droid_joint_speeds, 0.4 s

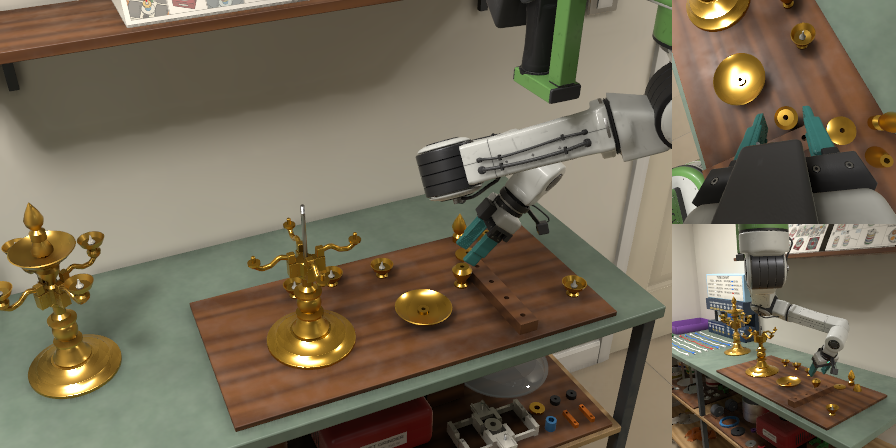R joints -61 70 117 113 -35 -103 -136, 691 139 100, 16 59 -79, 97 -26 0, 52. Torso joints 597. Base. Camera -475 847 1035, 79 -28 -54, -36 -93 -4

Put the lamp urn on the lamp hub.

[0.01, -0.10, 0.13, -0.23, 0.12, 0.21, 0.01, 0.45, -0.001, 0.000, 0.000, 0.000]
